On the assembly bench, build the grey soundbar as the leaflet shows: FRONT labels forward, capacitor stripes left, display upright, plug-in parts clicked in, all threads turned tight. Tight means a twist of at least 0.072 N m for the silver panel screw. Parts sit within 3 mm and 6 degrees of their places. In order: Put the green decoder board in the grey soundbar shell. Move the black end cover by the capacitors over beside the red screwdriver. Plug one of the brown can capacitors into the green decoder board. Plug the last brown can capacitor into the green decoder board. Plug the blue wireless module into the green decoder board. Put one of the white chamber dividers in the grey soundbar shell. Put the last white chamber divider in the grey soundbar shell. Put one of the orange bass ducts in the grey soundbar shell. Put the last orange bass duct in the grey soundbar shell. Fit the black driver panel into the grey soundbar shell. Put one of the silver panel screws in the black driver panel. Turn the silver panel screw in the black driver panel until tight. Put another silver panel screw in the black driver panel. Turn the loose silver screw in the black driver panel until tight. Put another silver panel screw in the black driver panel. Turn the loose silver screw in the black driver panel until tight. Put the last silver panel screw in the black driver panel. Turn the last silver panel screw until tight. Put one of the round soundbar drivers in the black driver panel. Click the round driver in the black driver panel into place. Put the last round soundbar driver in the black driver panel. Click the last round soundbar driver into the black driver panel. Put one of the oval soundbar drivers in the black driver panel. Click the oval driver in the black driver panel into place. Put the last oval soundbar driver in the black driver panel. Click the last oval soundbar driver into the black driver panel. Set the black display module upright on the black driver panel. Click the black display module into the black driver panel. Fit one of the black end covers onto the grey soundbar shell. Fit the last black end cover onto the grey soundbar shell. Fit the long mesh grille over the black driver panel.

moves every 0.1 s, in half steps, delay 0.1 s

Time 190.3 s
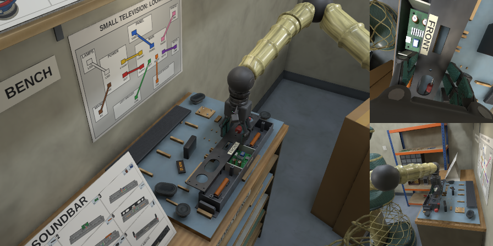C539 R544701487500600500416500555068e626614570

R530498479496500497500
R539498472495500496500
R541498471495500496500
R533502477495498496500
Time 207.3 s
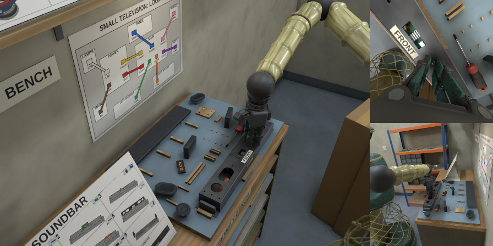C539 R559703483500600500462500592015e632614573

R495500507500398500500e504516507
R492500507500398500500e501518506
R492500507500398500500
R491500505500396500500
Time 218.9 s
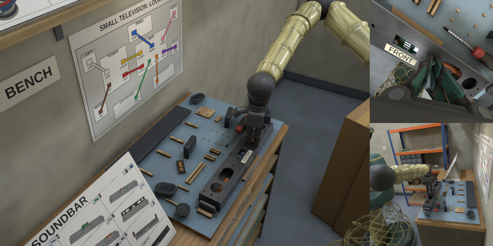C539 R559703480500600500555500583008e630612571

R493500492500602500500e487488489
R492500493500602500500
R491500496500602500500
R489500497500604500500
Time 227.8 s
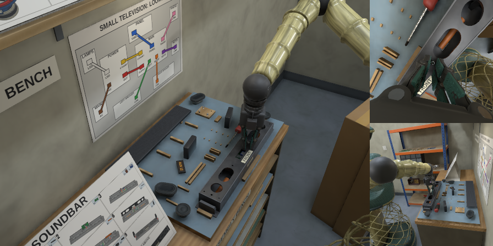C539 R556703479499600500600501504015e627607568

R511500503500396500500e511516512
R509500504500398500500e508522511
R507500505500398500500e507520510
R506500506500398500500e510516510
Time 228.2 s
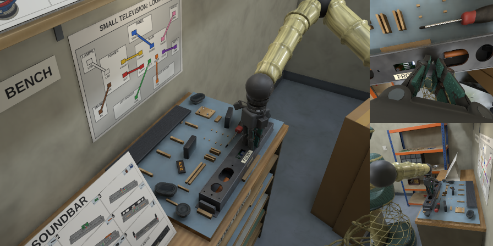C539 R558703480500600500575500566015e629611571

R507500508500398500500e512514509
R505500509500396500500e512514509
R500500509500398500500e510514510
R499500510500398500500e507514508
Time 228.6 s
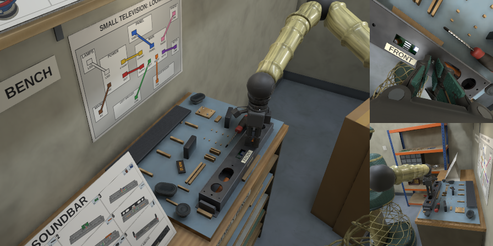C539 R559703481499600500508500600015e632614573

R498500508500398500500e506512506
R495500507500398500500
R495500507500398500500
R492500507500398500500
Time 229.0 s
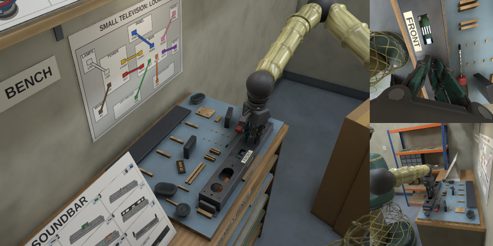C539 R558703484500600500430500571015e633616574

R491500505500398500500e500512504
R490500503500398500500e496514502
R491500500500396500500e493512499
R490500499500398500500e493508499
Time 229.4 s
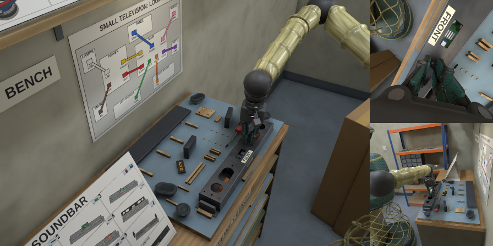C539 R557703485500600500401500513015e632619574

R489500497500398500500e493504499
R490500494500398500500e490506499
R492500493500396500500e489508497
R493500492500396500500
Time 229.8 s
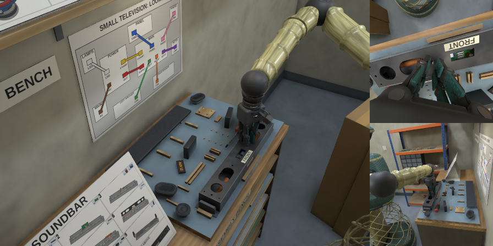C539 R554703484500600500426500433015e630620574

R494500489500396500500
R495500487498394501500
R498500488498392501500
R501500488500392500500e490510499
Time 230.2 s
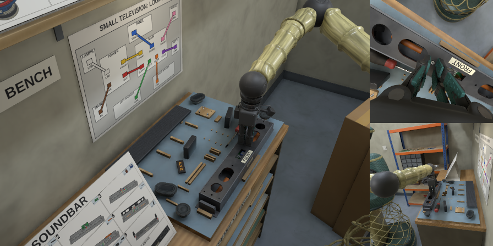C539 R553703482500600499496499400015e628621573

R501500490500394500500e494512501
R503502489500394500485e496508502
R504500491500424500500e496508500
R502500495500466500500e497502499
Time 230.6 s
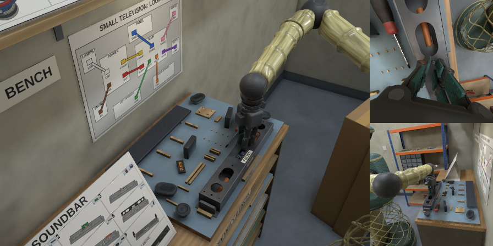C539 R554703480500600500559500419009e627623573

hold
R500500500500502500500
R499500503500534500500
R497500506500576500500
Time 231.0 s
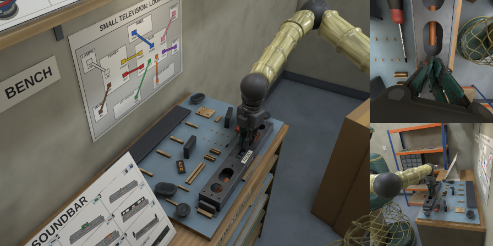C539 R554703480500600500562500422008e627622573

R496500509500600500500
R499500510500606500500e509498504
R501500511502606499500e506500503
R503500510502608499500e509494504
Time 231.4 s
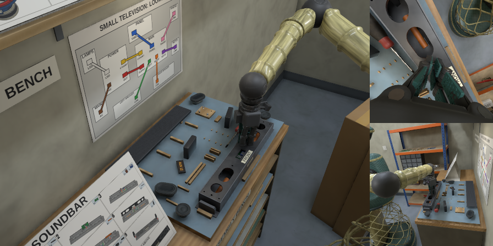C539 R553703482500600499483499401008e628621573

R505500509502606499500e508494502
R507500508502604499500e512494505
R507500508502602499500e507494501
R507500505502602499500e508494502
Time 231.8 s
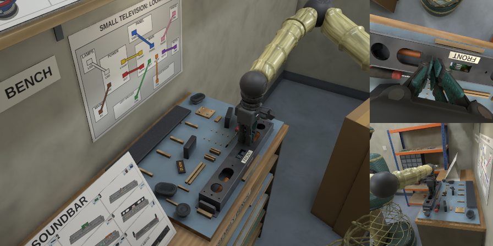C539 R554703484500600499425499434008e630620574

R509500504500602500500e510492501
R510500501500604500500e507494501
R511500499502602499500e505494502
R510500497500602500500
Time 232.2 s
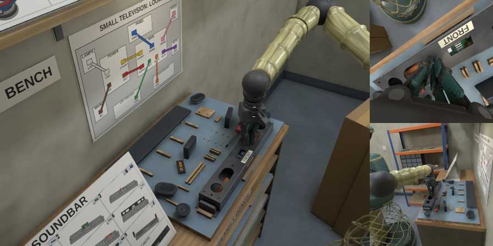C539 R556703485499600500400499505008e632619574

R509500495499602498500
R510500493499604498500
R507500492500602500500e498492496
R506500490502602499500e494494497
